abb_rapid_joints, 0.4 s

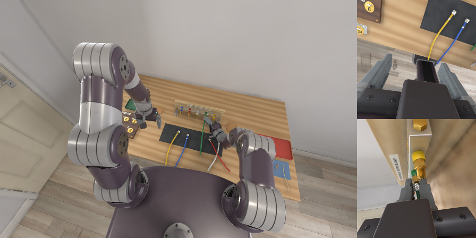R joints 7 93 37 38 -46 -72 90, 589 -99 77, 79 59 -15, -3 -22 -98, 16. L joints 6 18 27 113 0 22 -6, 379 220 281, 0 0 -100, 0 -100 0, 94. Torso joints 930. Camera 12 11 942, 54 8 -84, 15 -99 0
T_ROB_R: MoveAbsJ [6.8,92.6,36.7,37.7,-45.9,-71.9,90.4], vmax, fine, tool0;
T_ROB_R: g_MoveTo 15.9;
T_ROB_L: MoveAbsJ [5.6,17.7,26.8,113.4,0.0,22.1,-5.7], vmax, fine, tool0;
T_ROB_L: g_MoveTo 94.0;
Set_torso [929.9];

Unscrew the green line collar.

T_ROB_R: MoveAbsJ [2.6,76.3,45.3,47.9,-37.6,-58.5,70.5], vmax, fine, tool0;
T_ROB_R: g_MoveTo 0.1;
T_ROB_L: MoveAbsJ [5.6,17.8,26.7,113.4,0.0,22.2,-5.6], vmax, fine, tool0;
